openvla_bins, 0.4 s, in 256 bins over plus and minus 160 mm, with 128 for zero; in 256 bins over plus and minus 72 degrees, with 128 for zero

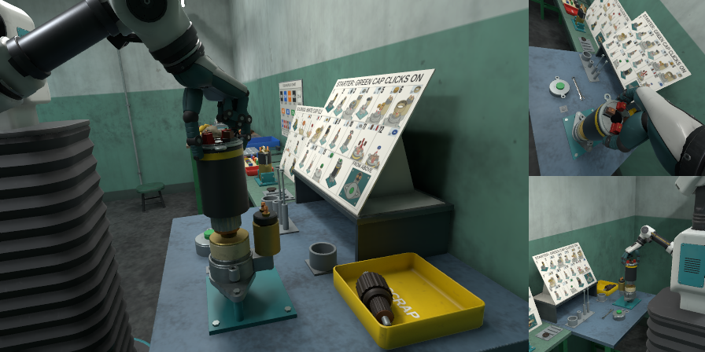R -74 -47 515, 7 97 25, 63 -24 74, 69, tips 16 8 125, 24 92 125, 6 92 125, -10 43 56, -22 42 51. Base. Camera 361, -7 -96 -25

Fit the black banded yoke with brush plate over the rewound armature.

130 155 135 128 128 128 144 128 128 128 128 128 128 128 128 128 128 128 128 128 128 128 128 128 128
